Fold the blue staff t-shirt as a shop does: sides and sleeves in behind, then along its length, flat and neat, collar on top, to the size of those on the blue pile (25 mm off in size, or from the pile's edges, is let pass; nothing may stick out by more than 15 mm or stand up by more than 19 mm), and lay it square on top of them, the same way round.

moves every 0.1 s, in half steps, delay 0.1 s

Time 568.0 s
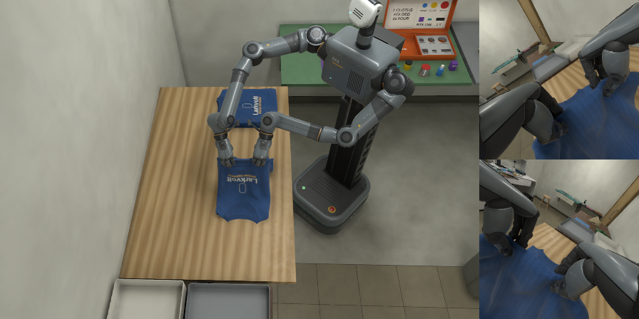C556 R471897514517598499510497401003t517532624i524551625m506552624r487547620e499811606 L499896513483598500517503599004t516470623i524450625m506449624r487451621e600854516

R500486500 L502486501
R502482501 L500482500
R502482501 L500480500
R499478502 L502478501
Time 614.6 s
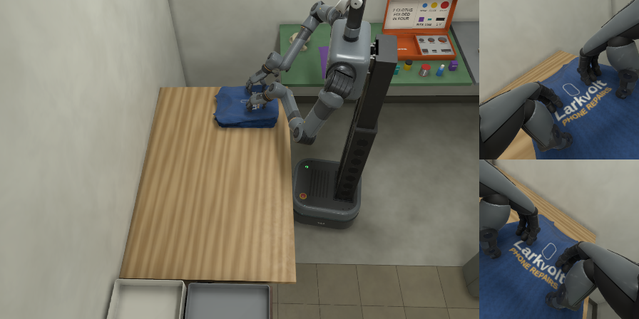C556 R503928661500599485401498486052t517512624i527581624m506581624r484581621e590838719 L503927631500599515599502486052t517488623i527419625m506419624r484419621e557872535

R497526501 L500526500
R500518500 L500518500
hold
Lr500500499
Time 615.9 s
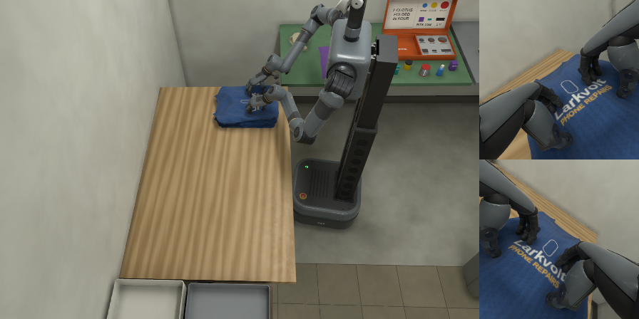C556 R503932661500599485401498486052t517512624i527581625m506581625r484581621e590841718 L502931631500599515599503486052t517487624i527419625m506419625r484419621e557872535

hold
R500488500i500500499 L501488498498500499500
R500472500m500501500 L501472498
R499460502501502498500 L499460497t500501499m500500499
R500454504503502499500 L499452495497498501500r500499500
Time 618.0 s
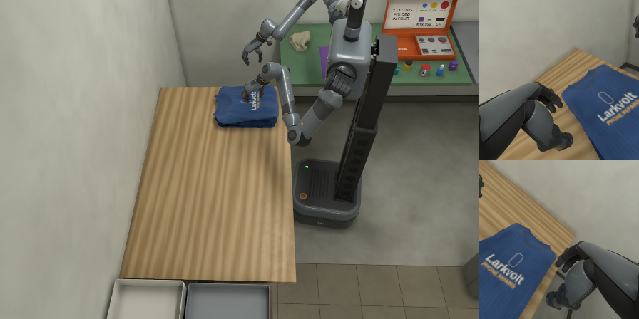C556 R499884680511599495401511495051t517513624i527581624m506581625r484582621e592803727 L498884609510599505599490496052t517488623i527419625m506419624r484419621e549866527

R490464543 L489468452496496495500
R491468542503502495500 L491470453496498495500
R491472542503502495500 L491474453496498495500
R491476542503502495500 L491476457496498495500
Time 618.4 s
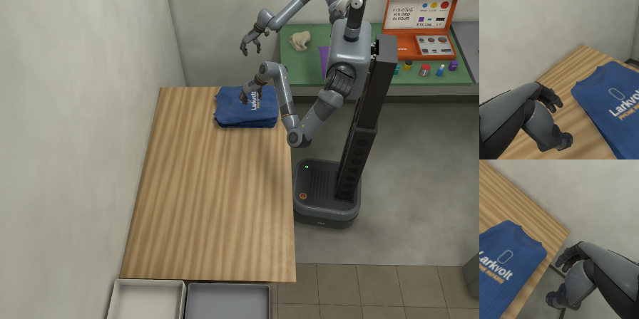C556 R497876690514599498401514498051t517513624i527581624m506581625r484582621e593798727 L496876599514599502599486498052t517488623i527419625m506419624r484419621e549864523

R492478537504502498500 L491482460496498495500
R493482531504502498500 L494486466
R496490519 L497492482498498499500
hold
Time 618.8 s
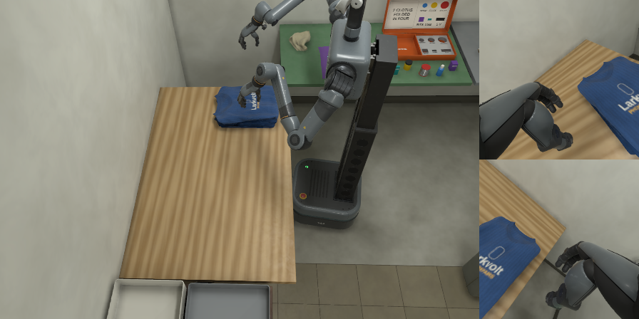C556 R495872698517599500401517500051t517513624i527581624m506581625r484582621e594796727 L495872590517599500599483499052t517488623i527419625m506419624r484419621e549863519

hold
L500500500
hold
hold
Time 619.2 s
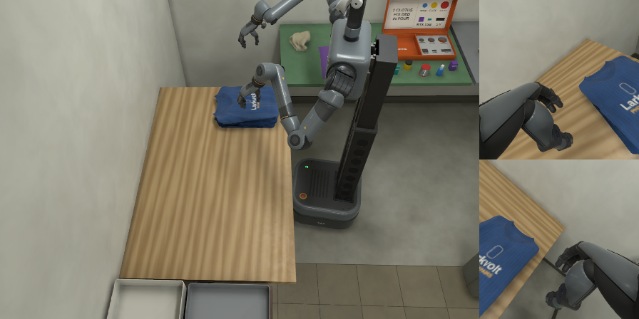C556 R495871699517598500402517500051t517513624i527581624m506581625r484582621e594796727 L494872589517599500599483500052t517488623i527419625m506419624r484419621e549862519

R501500498
R501500498
hold
hold
hold
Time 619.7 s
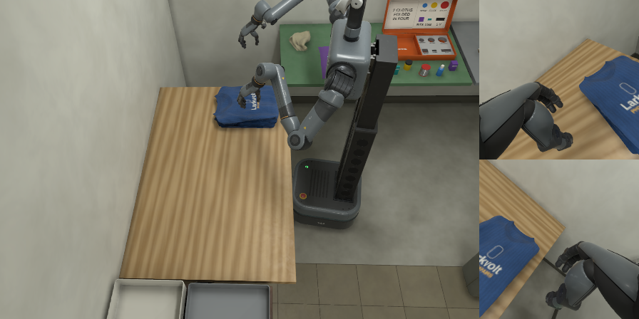C556 R495871699517598500402517500051t517513624i527581624m506581625r484582621e594796727 L494872589517599500599483500052t517488623i527419625m506419624r484419621e549862519

hold
hold
hold
hold
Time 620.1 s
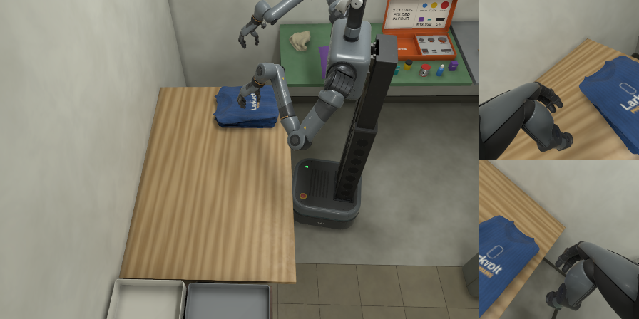C556 R495871699517598500402517500051t517513624i527581624m506581625r484582621e594796727 L494872589517599500599483500052t517488623i527419625m506419624r484419621e549862519

hold
hold
hold
hold
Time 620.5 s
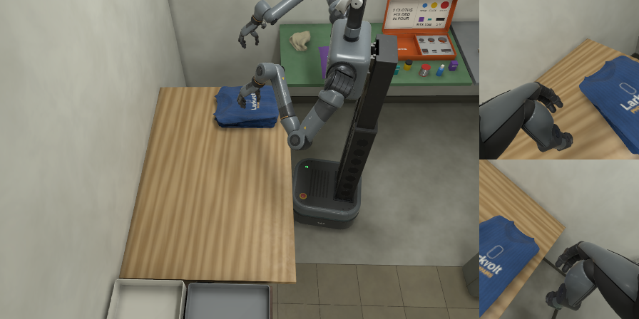C556 R495871699517598500402517500051t517513624i527581624m506581625r484582621e594796727 L494872589517599500599483500052t517488623i527419625m506419624r484419621e549862519

done
